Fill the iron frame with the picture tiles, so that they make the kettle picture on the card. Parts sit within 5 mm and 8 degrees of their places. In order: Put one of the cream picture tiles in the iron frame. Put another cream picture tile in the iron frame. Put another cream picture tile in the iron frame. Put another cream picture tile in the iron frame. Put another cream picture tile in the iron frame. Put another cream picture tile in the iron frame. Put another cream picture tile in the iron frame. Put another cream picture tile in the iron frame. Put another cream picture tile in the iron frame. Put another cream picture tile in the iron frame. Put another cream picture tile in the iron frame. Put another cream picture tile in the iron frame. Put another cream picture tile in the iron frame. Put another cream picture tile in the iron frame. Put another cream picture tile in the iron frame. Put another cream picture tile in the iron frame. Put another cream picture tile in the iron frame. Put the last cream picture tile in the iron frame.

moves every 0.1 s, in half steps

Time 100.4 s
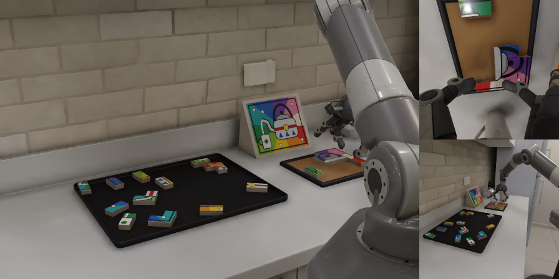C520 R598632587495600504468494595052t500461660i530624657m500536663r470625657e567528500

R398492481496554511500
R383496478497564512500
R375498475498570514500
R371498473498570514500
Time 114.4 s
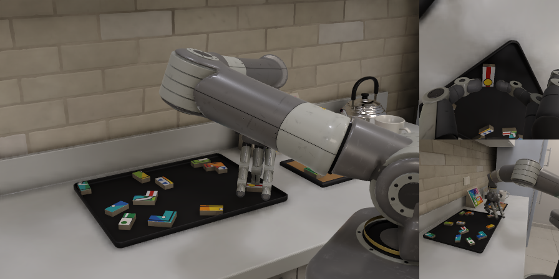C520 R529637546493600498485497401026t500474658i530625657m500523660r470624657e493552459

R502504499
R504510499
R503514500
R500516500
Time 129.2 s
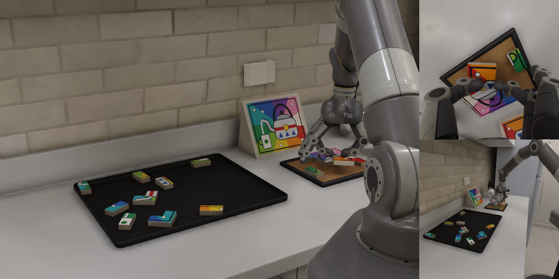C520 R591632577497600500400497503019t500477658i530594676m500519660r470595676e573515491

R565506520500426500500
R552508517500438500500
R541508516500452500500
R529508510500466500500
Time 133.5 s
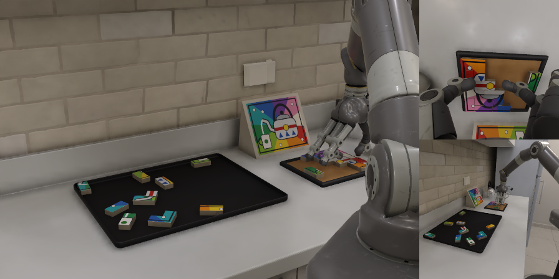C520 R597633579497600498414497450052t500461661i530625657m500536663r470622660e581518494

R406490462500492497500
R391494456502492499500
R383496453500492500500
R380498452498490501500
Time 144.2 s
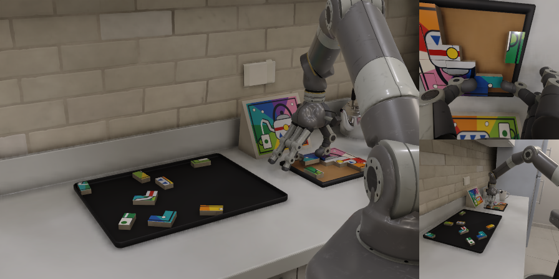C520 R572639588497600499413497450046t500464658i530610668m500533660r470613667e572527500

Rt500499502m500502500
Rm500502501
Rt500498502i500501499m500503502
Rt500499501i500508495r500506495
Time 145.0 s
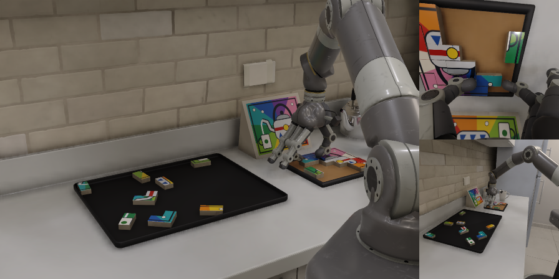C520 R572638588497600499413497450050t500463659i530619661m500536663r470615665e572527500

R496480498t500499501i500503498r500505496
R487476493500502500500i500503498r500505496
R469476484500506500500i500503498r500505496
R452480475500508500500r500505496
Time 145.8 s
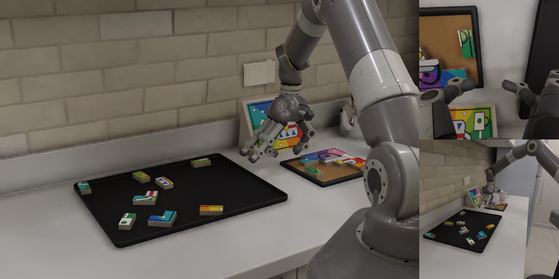C520 R550631577496600499408496461051t500462661i530623658m500536663r470620661e562516491

R388500443499516498500i500502498
R385500443499516498500
R385500443500516500500
R387500442498516501500
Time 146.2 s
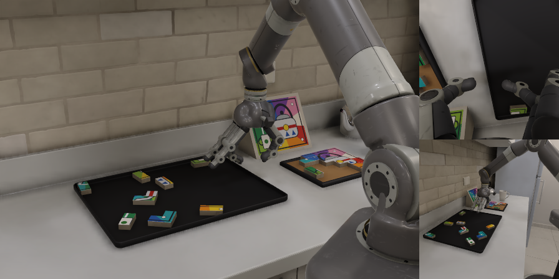C520 R525631565497600500404497472051t500462661i530623659m500536663r470621661e549512483

R387498442498516501500i500503497
R387500442500514500500
R387500442500514500500
R385500443500516500500
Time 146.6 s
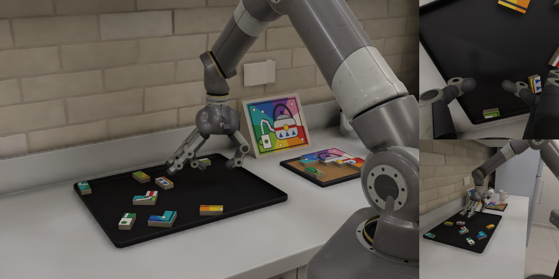C520 R500631552497600500401497484051t500462661i530623659m500536663r470621660e538511475

R387502445498516501500
R388504443498516501500
R392506445500514500500
R400510449501514502500
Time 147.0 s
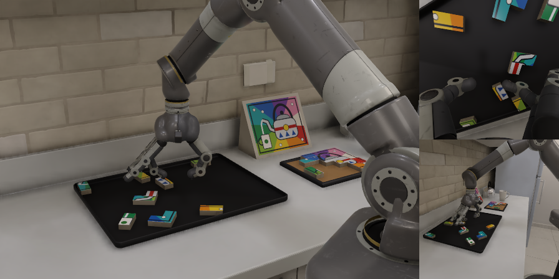C520 R475632540497600500400497497051t500462661i530622659m500536663r470621660e527514470

R416514459500512503500
R437516469498508501500
R456516477500506500500e470518488
R469512484501504502500e478512489
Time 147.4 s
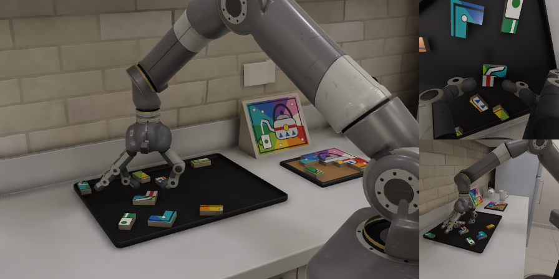C520 R460635532497600500400497504051t500462661i530622659m500536663r470621660e518519466

R483508491
R494502499
R497500500
hold
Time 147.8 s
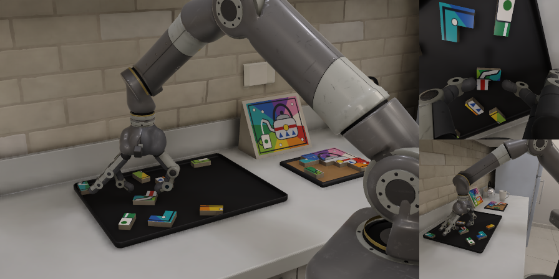C520 R457636531497600500400497505051t500462661i530622659m500536663r470621660e517520466

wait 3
R500500500
hold
hold
R501504502
R503510500
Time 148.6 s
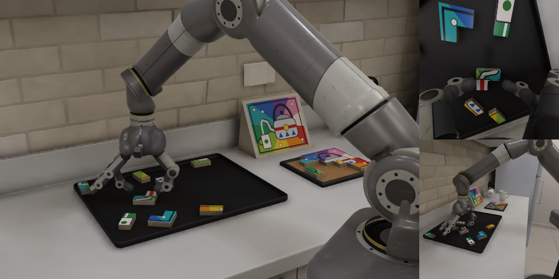C520 R457637531496600500400496505051t500462661i530622659m500536663r470621660e517520466

R502514499
R500514500
R500514500
R500510500
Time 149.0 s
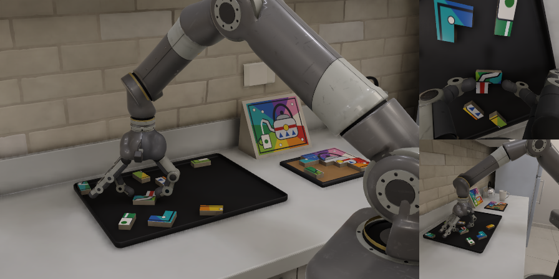C520 R457640531496600500400496505051t500462661i530622659m500536663r470621660e516521467

R500506500
R500504500
hold
hold
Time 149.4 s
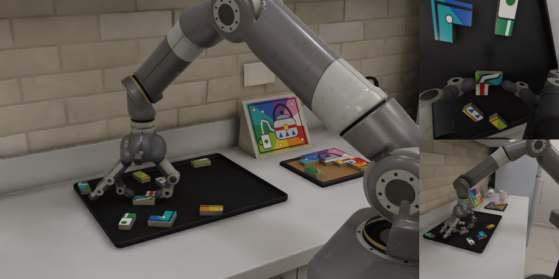C520 R457641531496600500400496505051t500462661i530622659m500536663r470621660e516522467

hold
Rt500505497i500502498m500495497r500504496
hold
hold
Rt500498500m500500499
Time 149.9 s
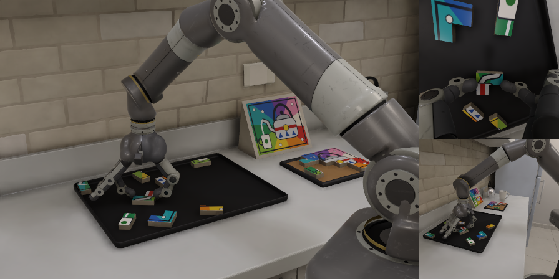C520 R457641531496600500400496505045t500465658i530621660m500533661r470620661e516522467

Rt500500499i500502498m500497498r500503497
Ri500499501r500499500
Ri500497503m500497499r500498501
R500498500i500496503r500498501
R500496500r500501500
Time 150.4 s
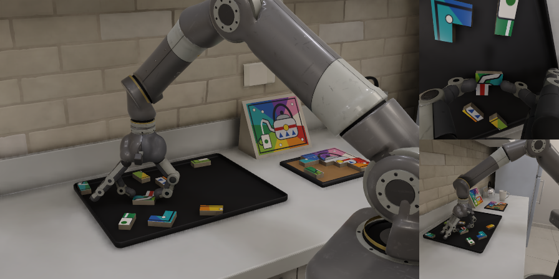C520 R457641531496600500400496505046t500464658i530618663m500533660r470613666e516522467

Ri500497502
R500496500i500495503r500503498
Ri500495504r500499500
R500492500i500495504r500497502
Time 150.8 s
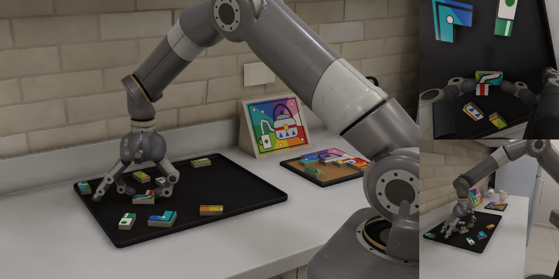C520 R457640531496600500400496505046t500464658i530613666m500533660r470615665e516521467

R502486499i500495503r500498501
R507478502500502500500i500499500r500496503
R516474508500504500500
R534472514500508500500i500499500r500496502
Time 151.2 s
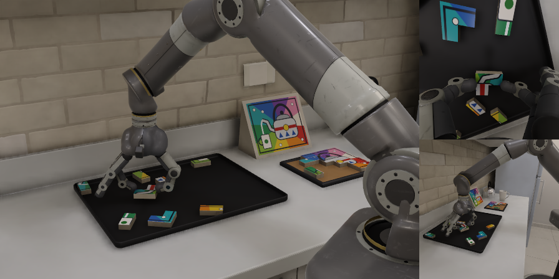C520 R459636531496600501400496506046t500464658i530610668m500533660r470611668e518519466

R553476522499512498500r500499500
R575482530499518498500r500499500
R595490539500522500500
R611494547500526500500
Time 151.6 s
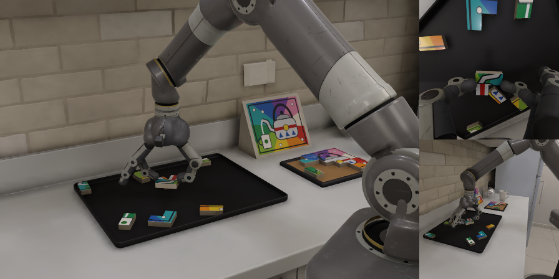C520 R475632538497600501402497519046t500464658i530608669m500533660r470609669e525513467

R621498549500528500500
R621500549500528500500
R621500549499528498500
R622498551499528498500
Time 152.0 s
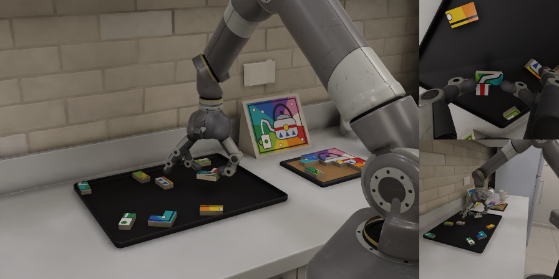C520 R502632549497600501408496540046t500464658i530608669m500533660r470609669e535510471

R622500551500528500500e533496522
R624500550500528500500e532500523
R624500550499530498500
R622500551500530497500
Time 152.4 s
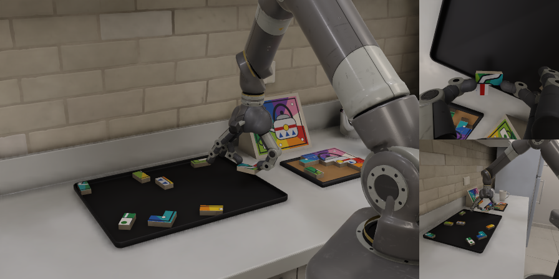C520 R529632560497600501419497559046t500464658i530608669m500533660r470609669e543510477

R622500551502528499500
R621498549502528499500
R621500549500528500500
R617506547500528500500
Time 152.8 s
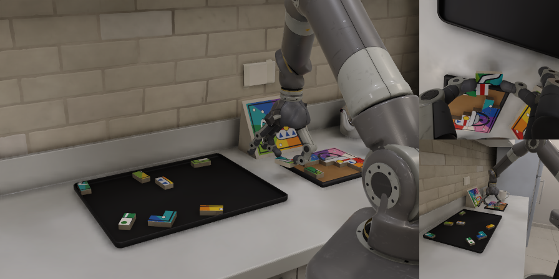C520 R553632570498600502432497574046t500464658i530608669m500533660r470609669e552513485

R607506545502524499500
R590506536502520499500
R571508528502516499500
R550508521500512500500
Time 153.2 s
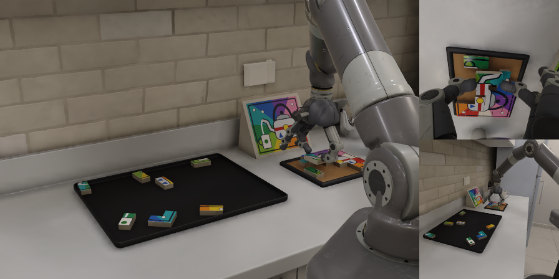C520 R577634580498600503447497585046t500464658i530608669m500533660r470609669e559519492

R531506513500508500500
R516504508503504500500
R507502502
R503500500
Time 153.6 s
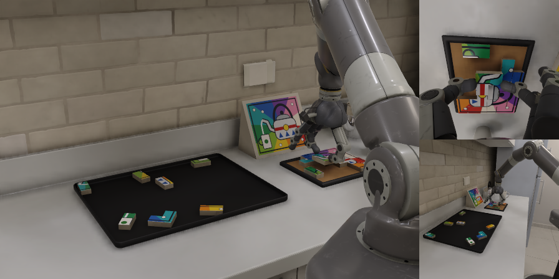C520 R581635582498600503451496587046t500464658i530608669m500533660r470609669e562520494

hold
hold
hold
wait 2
R503504498504502502500
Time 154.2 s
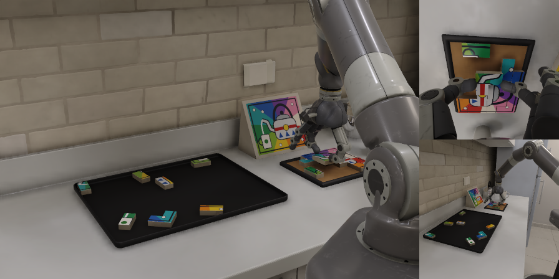C520 R581635582498600504451496587046t500464658i530608669m500533660r470609669e562520494

R503508495508502504500
R502508496507500505500
R500508500
R500510503
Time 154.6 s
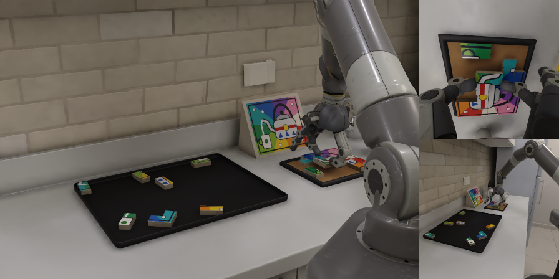C520 R582637581496600508451491587046t500464658i530608669m500533660r470609669e563519493

R500510503
R501508502
R500508500
hold
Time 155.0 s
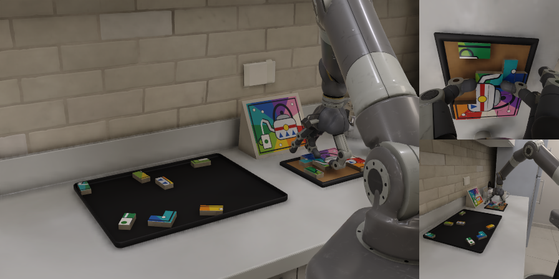C520 R582639582496600508451491587046t500464658i530608669m500533660r470609669e563520494

R500502500
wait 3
R499500498m500499500
Rt500499500m500499500
Rt500499502m500502500
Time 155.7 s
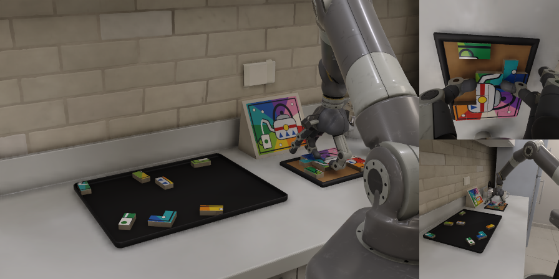C520 R582640582496600508451491587046t500464658i530608669m500533660r470609669e563520494

Rt500498503m500502501
Rt500499502i500505497m500503503r500504497
Rt500499501i500511493r500510493
Ri500512492r500512492
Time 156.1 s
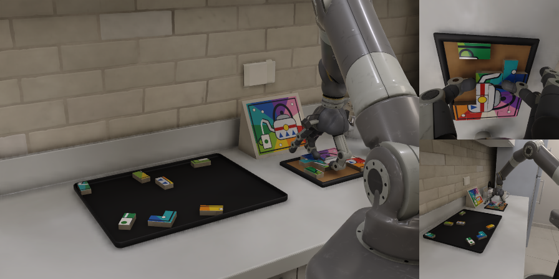C520 R582639582496600508451491587050t500462660i530612667m500535662r470612666e563520494

Ri500510492r500509493
R500496500m500501500r500505496
R500488500
R495480497i500502498
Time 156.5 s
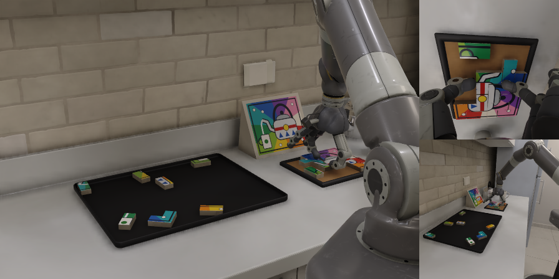C520 R582638582496600508451491587051t500462660i530621659m500536663r470618662e563520494

R487476490500502500500i500502498r500503497
R471476480499506498500i500502498
R454480468499508498500i500502499r500503497
R433484454500510500500r500503497e456470458
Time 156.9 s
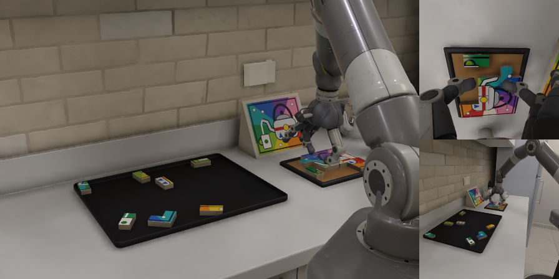C520 R576633577496600507455492589051t500462660i530624657m500536663r470617664e559515489

R416490439497514500500r500504496
R401494431497518500500r500505496
R393498427499518498500r500506495
R393500424499518498500
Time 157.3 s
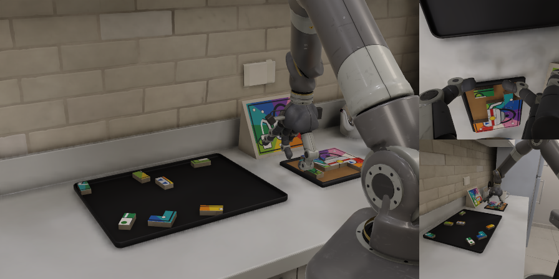C520 R555632563497600507466492594051t500462660i530625657m500536663r470618663e548508476

R392500422497520500500r500505496
R392500422497520500500r500505496
R390500424497518500500
R392500425497518500500r500504496
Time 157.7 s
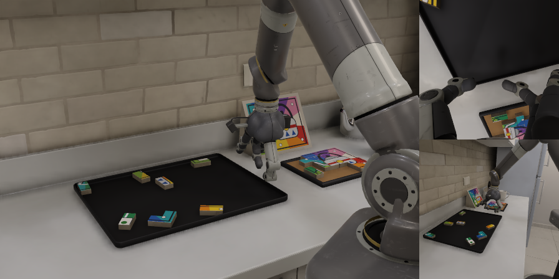C520 R531632546499600507481493598051t500462660i530624657m500536663r470622660e538503463

R390500424497518500500
R390500424497520500500r500502498e454498442
R393500424497520500500e455502444
R392502422497518500500e459506448
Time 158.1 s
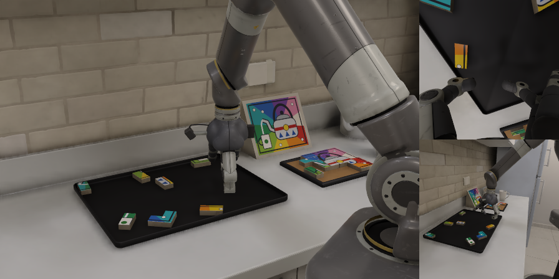C520 R507632529500600506496494600051t500462660i530624657m500536663r470624657e528502450

R390504424498518501500e460508450
R397506429498518501500e461512454
R406510434497516500500e463516460
R421512446498514501500e468516469
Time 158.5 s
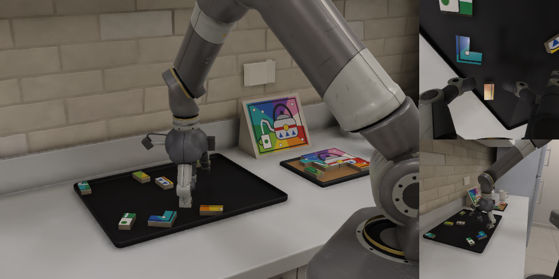C520 R484633513501600505510495599051t500462660i530624657m500536663r470625657e520505439

R439512456498510501500e473516476
R457510468498506501500
R471510480498504501500
R483508488498504501500
